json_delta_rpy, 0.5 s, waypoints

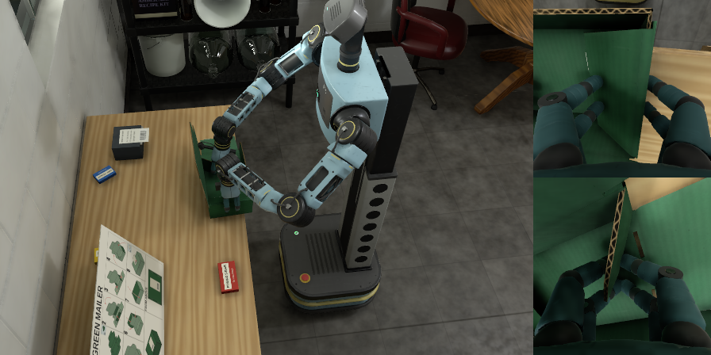R 473 -79 799, 14 9 -99, -28 -95 -12, 0, tips 19 -9 129, 19 3 127, -19 4 129, -19 -5 130. L 443 98 836, 0 -8 -100, -6 100 -8, 45, tips 19 31 131, 19 -30 131, -19 -32 131, -19 31 131. Base. Camera 469 1278 2395, -8 -63 -77, -99 12 1

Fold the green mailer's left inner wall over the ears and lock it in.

{"right": {"position": {"x": -1.2, "y": -1.3, "z": -9.0}, "rotation": {"roll": -0.2, "pitch": 1.1, "yaw": 0.5}, "thumb": {"thumb_x": -0.8, "thumb_y": 22.7, "thumb_z": -13.8}, "index": {"index_x": 0.0, "index_y": -30.7, "index_z": -22.7}, "middle": {"middle_x": 0.0, "middle_y": -34.2, "middle_z": -27.0}, "ring": {"ring_x": 0.0, "ring_y": 36.3, "ring_z": -29.1}}, "left": {"position": {"x": 0.3, "y": 6.2, "z": -21.6}, "rotation": {"roll": 4.4, "pitch": 0.0, "yaw": 0.0}, "grip": 0.24, "thumb": {"thumb_x": 0.0, "thumb_y": -7.9, "thumb_z": -2.0}, "index": {"index_x": 0.0, "index_y": 10.8, "index_z": -1.8}, "middle": {"middle_x": 0.0, "middle_y": 11.3, "middle_z": -2.3}, "ring": {"ring_x": 0.0, "ring_y": -14.6, "ring_z": -3.0}}, "base": {"forward": 0.0, "left": -0.1, "turn_left": 0.0}}
